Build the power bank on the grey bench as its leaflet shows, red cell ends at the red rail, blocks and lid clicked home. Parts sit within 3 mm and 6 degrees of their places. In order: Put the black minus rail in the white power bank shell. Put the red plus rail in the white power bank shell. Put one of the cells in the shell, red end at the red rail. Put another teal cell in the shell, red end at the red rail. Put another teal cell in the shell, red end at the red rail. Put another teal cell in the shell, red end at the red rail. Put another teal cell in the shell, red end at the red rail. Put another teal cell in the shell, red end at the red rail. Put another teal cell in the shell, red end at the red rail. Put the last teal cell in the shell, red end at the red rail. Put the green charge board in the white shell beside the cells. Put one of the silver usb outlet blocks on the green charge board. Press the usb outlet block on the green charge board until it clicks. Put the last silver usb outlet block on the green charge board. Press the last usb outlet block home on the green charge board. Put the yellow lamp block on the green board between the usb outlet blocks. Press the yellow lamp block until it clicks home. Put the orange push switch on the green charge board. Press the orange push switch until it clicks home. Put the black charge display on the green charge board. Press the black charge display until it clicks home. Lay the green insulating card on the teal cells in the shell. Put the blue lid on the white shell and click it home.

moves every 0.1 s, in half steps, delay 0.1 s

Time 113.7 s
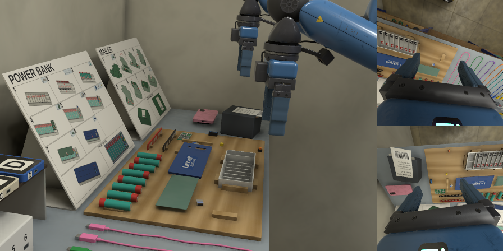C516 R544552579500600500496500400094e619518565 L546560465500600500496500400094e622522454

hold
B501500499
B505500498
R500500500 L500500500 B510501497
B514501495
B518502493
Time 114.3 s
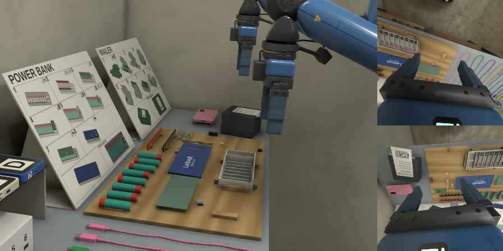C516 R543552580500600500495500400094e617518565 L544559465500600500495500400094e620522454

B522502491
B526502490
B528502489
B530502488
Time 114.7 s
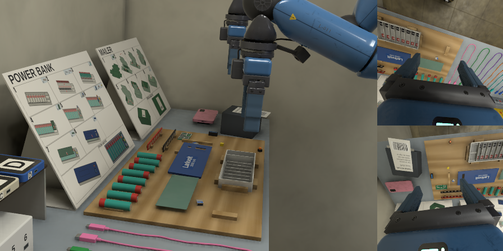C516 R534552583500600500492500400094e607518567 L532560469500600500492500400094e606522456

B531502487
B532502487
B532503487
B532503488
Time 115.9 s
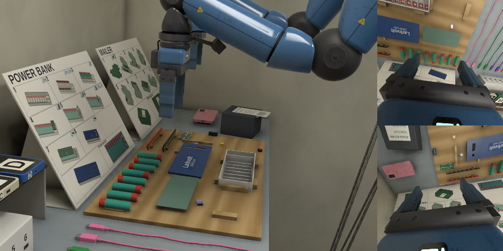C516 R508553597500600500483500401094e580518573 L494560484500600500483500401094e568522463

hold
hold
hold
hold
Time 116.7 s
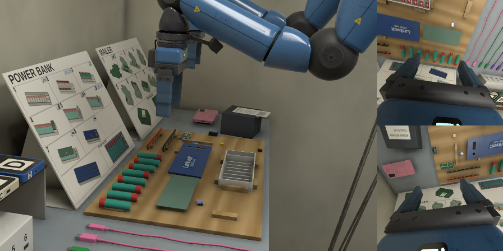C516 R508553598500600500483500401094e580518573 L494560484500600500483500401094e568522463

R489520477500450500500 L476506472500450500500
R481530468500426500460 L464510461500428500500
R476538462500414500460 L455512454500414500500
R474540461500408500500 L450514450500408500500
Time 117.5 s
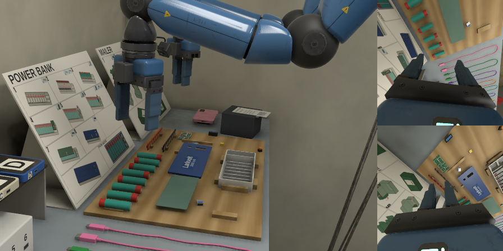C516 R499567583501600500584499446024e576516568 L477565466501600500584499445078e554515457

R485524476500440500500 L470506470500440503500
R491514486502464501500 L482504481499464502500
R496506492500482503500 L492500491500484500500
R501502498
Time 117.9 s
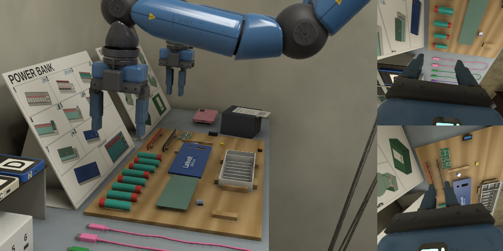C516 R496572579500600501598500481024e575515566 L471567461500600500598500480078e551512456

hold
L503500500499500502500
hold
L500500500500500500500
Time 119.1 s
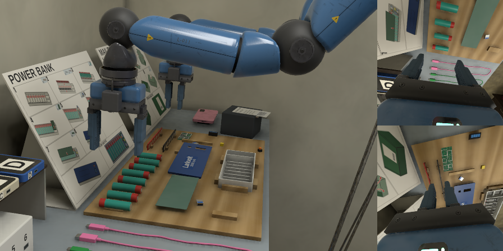C516 R496583579500600500599500483024e575524566 L471577460500600500598500482078e551521456

R502536501e500540500 L501536498e500538500
R502538501e500540500 L501536498e500540500
R500538500e500540500 L500538500e500540500
R500536500e498540499 L500536500e500540500
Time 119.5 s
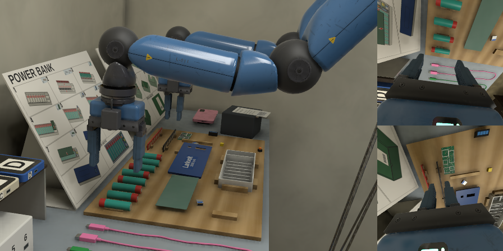C516 R496591579500600500599500483024e575533566 L471585460500600500598500482078e551529455

R501526498e498538499 L500526500e499538502
Re500522500 Le500522500
hold
R500498500
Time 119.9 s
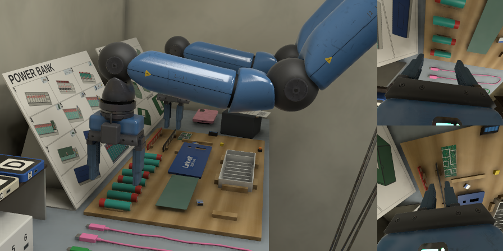C516 R496597579500600500599500483024e575540566 L470591460500600500598500482078e550537456

hold
hold
R500506500
R503510500498502499500
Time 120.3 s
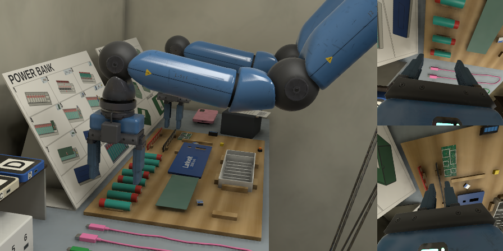C516 R496597579500600500599500483024e575540566 L471591460500600500598500482078e550536456

R503512500
R503512500
hold
hold
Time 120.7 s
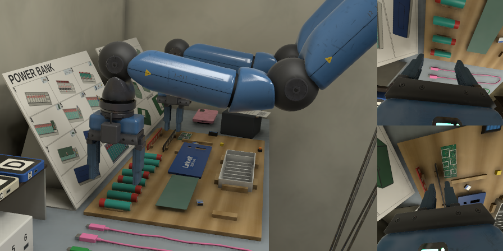C516 R496599578500600500598500482024e575540566 L471591460500600500598500482078e550536456

hold
hold
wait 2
R500504500
R499508502
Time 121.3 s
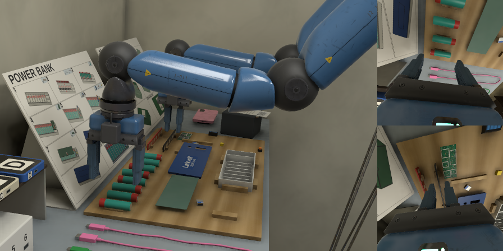C516 R496600578500600500598500482024e575540566 L471591460500600500598500482078e550536456

R497512500
R497516500
R499514502
R500510500
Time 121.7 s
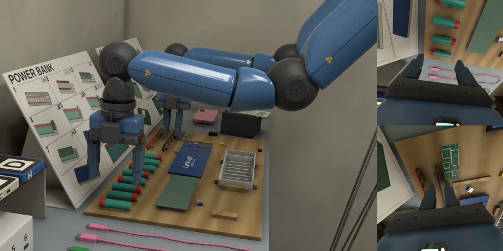C516 R496603579500600500598500482024e574540566 L471591460500600500598500482078e550536456

R500504500
hold
R502500501500500500476
hold
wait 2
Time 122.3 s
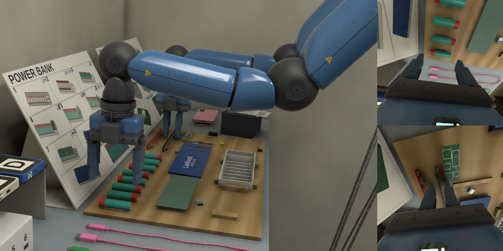C516 R495604579500600500598500482024e574540567 L471591460500600500598500482078e550536456

hold
hold
hold
hold
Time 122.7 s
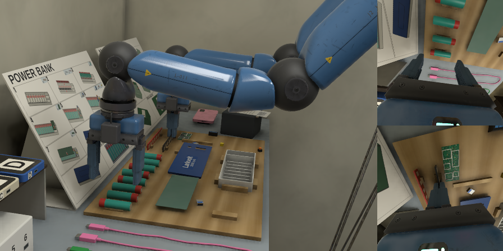C516 R496604579500600500598500482002e574540567 L471591460500600500598500482078e550536456

R500490500
R500478500
R500464500
R502456497
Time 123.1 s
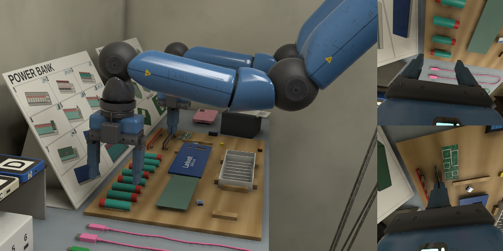C516 R496600579500600500598500482002e574540567 L471591460500600500598500482078e550536456

R511462488
R522476477
R539488457
R558496438498500499500
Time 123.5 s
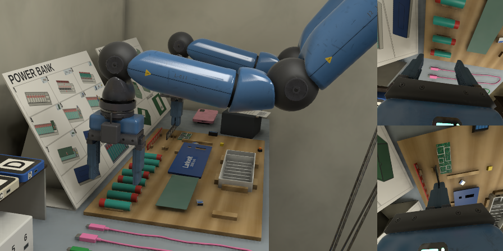C516 R499593575500600500598500482002e577542565 L471591460500600500598500482078e550536456

R568500428
R572500424497500500500
R573500425
R573500425
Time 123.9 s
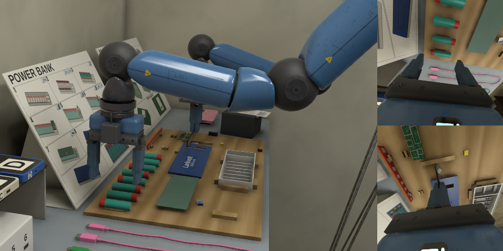C516 R516593557499600499598501482002e595550558 L471591460500600500598500482078e550536455

R572502424496500499500
R572502424
R573500422
R573500422
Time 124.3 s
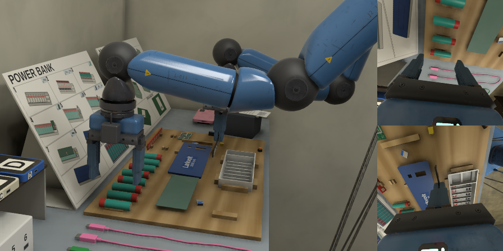C516 R530593542499600497598500482002e605553556 L471591460500600500598500482078e550536456

R572500424496500499500
R569502427
R557508440
R539512457
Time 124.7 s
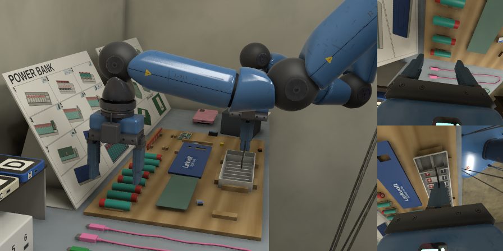C516 R546594525499600496598500482002e619555556 L471591460500600500598500482078e550536456

R521512475
R507512490
hold
hold
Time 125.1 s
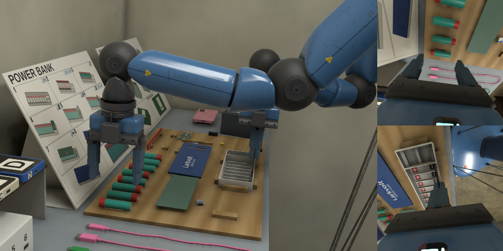C516 R549596521500600495598500482002e620555556 L471591460500600500598500482078e550536456

hold
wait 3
R499500502
R498500503499500502500
R499502502
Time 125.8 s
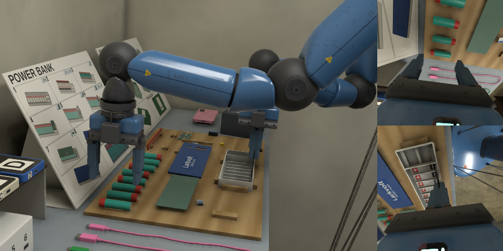C516 R549596522499600495598500482002e620555556 L471591460500600500598500482078e550536456

R500506500
R500506503
R502504504
R500504503504500498500
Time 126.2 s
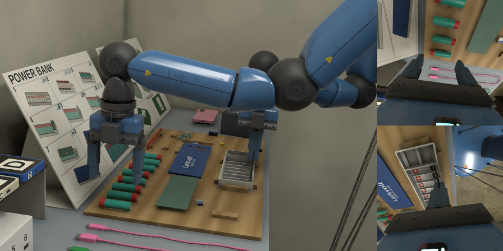C516 R548597522499600495598500482002e621555557 L471591460500600500598500482078e550536456

R500506500508500499500
R501508498508500499500
R503508500
R503508500
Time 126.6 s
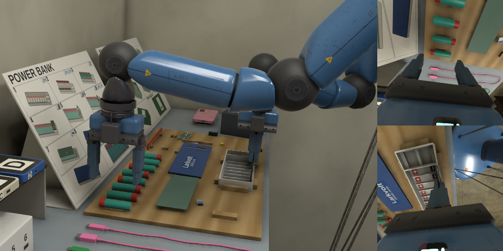C516 R549599522500600500598500482002e620555556 L471591460500600500598500482078e550536455

R503508500
R500508500
R500506500
hold
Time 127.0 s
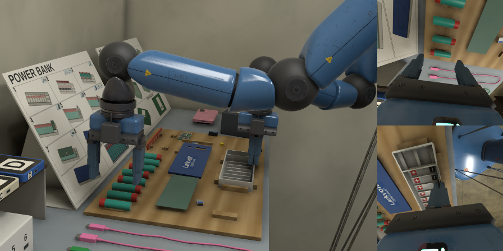C516 R549601522500600500598500482002e620555556 L471591460500600500598500482078e550536456

R500500500
hold
hold
R500500500500500500512
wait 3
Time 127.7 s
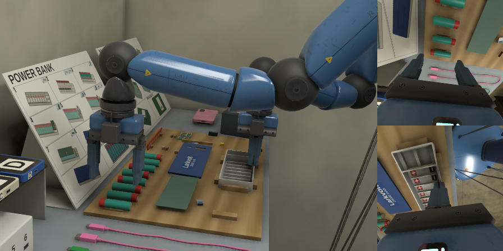C516 R549601522500600500598500482006e620555556 L471591460500600500598500482078e550536456

hold
hold
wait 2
R500490500
R499482502
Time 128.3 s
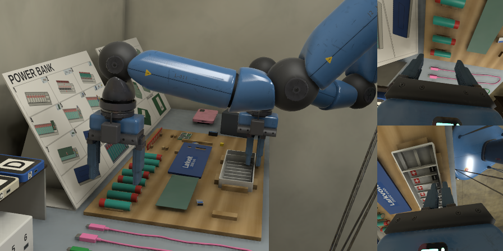C516 R549601522500600500598500482014e620555556 L471591460500600500598500482078e550536456

R494476505
R485476514500500500510
R463484533
R445492551
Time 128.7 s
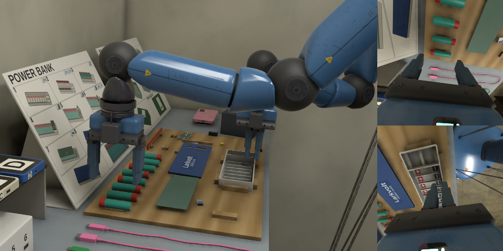C516 R547596523500600500598500482014e618555555 L471591460500600500598500482078e550536456

R431498563
R424500568
R422500572
R422498572
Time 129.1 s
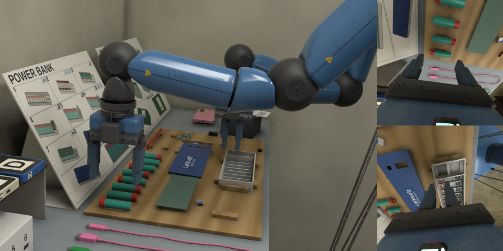C516 R533595536500600499598500482024e609554555 L471591460500600500598500482078e550536456

R422498572
R422500572
R422500572
R422498572
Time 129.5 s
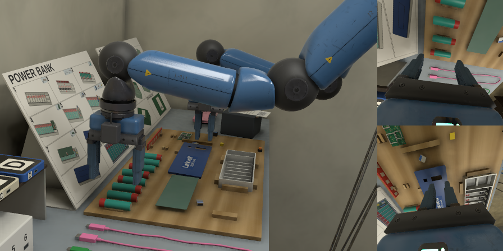C516 R516595552500600499598499482024e594550557 L471591460500600500598500482078e550536456

R422498572
R423498570
R424500568
R427502565
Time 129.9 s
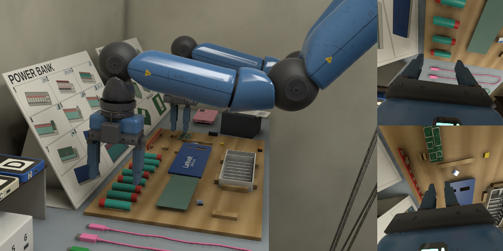C516 R499595568501600499598499482024e578542562 L471591460500600500598500482078e550536456

R442506552
R462510534
R481512516
R494510505
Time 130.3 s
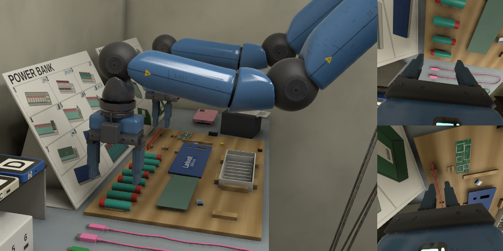C516 R486597580501600499598499482024e565532568 L470591460500600500598500482078e550536456

R500506500
hold
hold
hold
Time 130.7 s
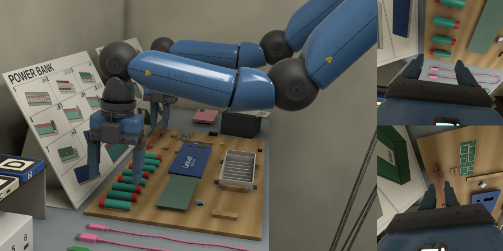C516 R486599580500600500598500482024e564531568 L471591460500600500598500482078e550536456

hold
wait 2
R497502500
R497508500
R497514500
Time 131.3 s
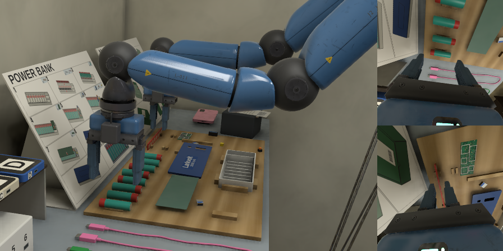C516 R485599580500600500598500482024e564531568 L471591460500600500598500482078e550536456

R499516502
R499512502
R500508500
hold
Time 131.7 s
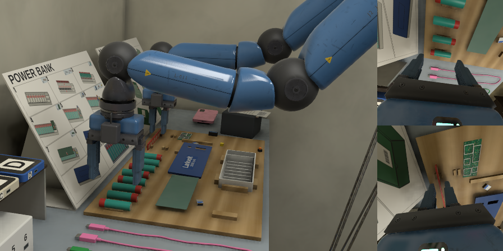C516 R485602581500600500598500482024e563530568 L471591460500600500598500482078e550536456

hold
R500500500500500500476
hold
hold
hold
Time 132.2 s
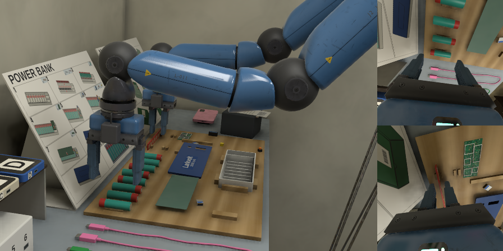C516 R485603581500600500598500482017e562530568 L471591460500600500598500482078e550536456

hold
hold
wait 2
R500488500
R500476500
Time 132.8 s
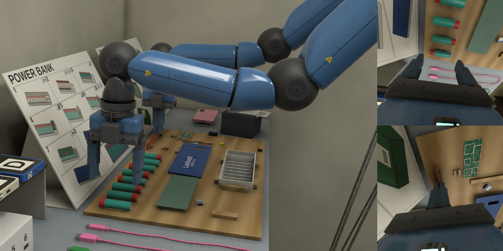C516 R485603581500600500598500482002e562530568 L471591460500600500598500482078e550536456

R500462500
R504456498
R515464486
R528478469
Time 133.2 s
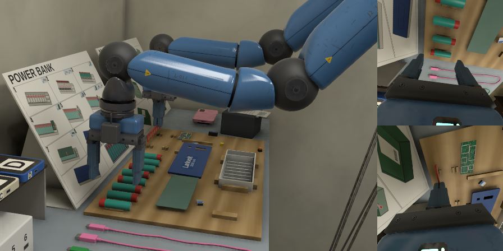C516 R485595581500600500598500482002e564531568 L471591460500600500598500482078e550536456

R546490445
R562498426497500500500
R571502418
R573500415
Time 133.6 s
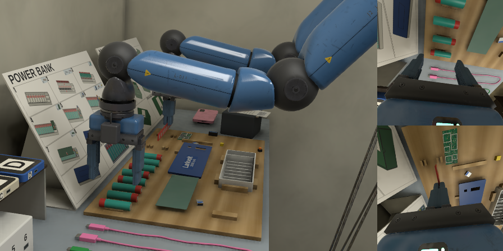C516 R494592569499600499598501482002e574540563 L470591460500600500598500482078e550536456

R574500413497500498500
R574502413
R572502414496500499500
R572500414
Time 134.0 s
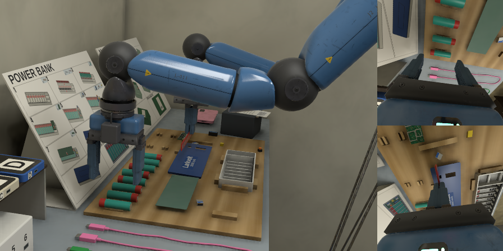C516 R512592548499600498598500482002e592549555 L471591460500600500598500482078e550536456

R573500415
R569502417497498500500
R560508430496498499500
R544512448
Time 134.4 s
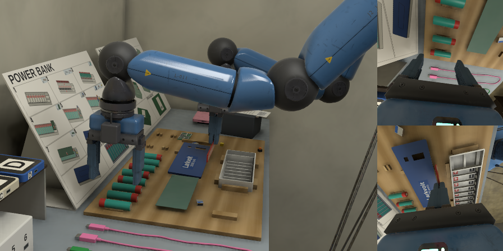C516 R525592532499600496598501482002e602552553 L471591460500600500598500482078e550536456

R524512471
R508512489
R502508497
hold
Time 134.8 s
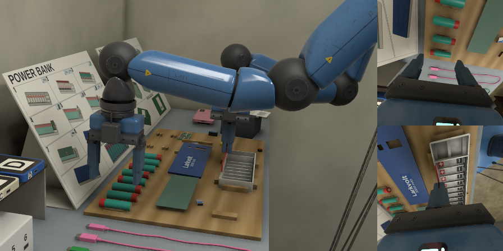C516 R532595525499600495598500483002e606553552 L471591460500600500598500482078e550536456

hold
hold
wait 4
R500502500
R502504501
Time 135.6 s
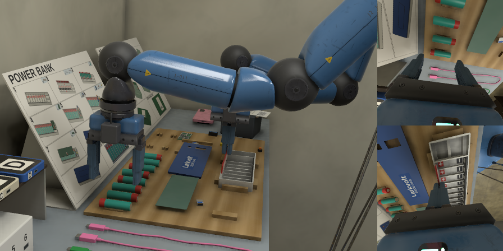C516 R532595524499600495599500483002e606553552 L471591460500600500598500482078e550536456

R502506501
R500508500
R500506503
R502504504
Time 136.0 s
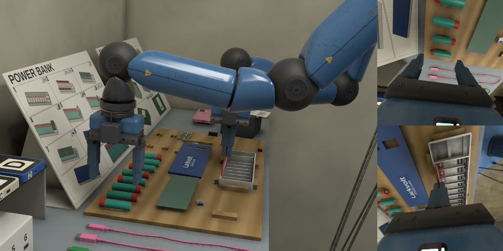C516 R532597525500600495599499483002e607553552 L471591460500600500598500482078e550536456

R500504503504502501500
R500504500508502499500
R498506499508500499500
R497506500
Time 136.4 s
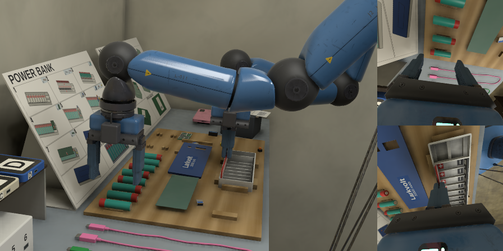C516 R532598525500600499598500482002e606553552 L471591460500600500598500482078e550536455

R499508502
R500508500
R503508500
R503506500
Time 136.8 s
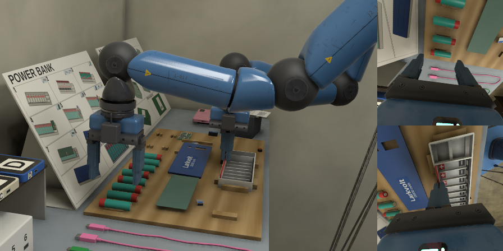C516 R531600525500600500598500482002e606553552 L471591460500600500598500482078e550536456

R500504500
hold
hold
R500500500500500500512
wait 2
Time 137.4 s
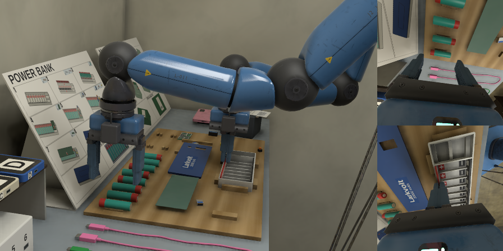C516 R532601525500600500598500482002e606553552 L471591460500600500598500482078e550536456

hold
hold
hold
hold
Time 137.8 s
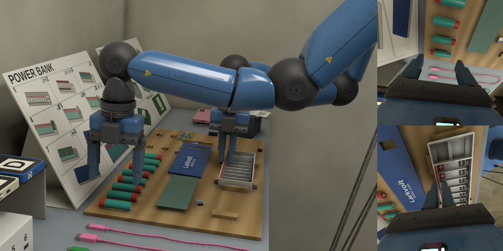C516 R531601525500600500598500482014e606553552 L471591460500600500598500482078e550536456

hold
R500488500 L500506500
R500476500 L501516498
R502464501 L501526498500498500500
R498458506 L502532497
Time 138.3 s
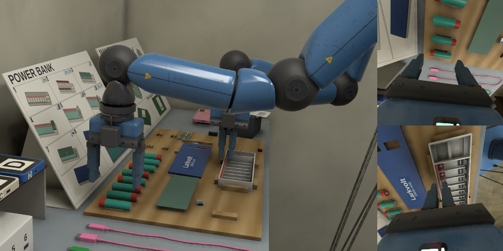C516 R532597525500600500598500482014e606553552 L471593460500600500598500482078e550536455

R489466524 L502528497
R483480547500500500532 L501520498
R474490573500502500500 L500508500
R464496593
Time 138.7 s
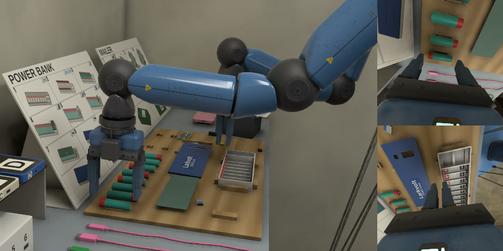C516 R528591535500600500598500482014e603553553 L471599459500600500599500483078e551536455

R459500602500502500500
R461500603
R461500600503502500500
R461500600503504500500
